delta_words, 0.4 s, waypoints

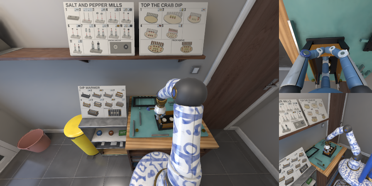R 161 661 460, 5 100 1, 45 -3 89, 0, tips 0 -7 145, 6 2 145, -9 5 146. Base. Camera 755, 0 65 76, 100 0 0

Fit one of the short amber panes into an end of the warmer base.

R down 21 tipaway 0 open 14t500516490i478489483m524486482 B500500500
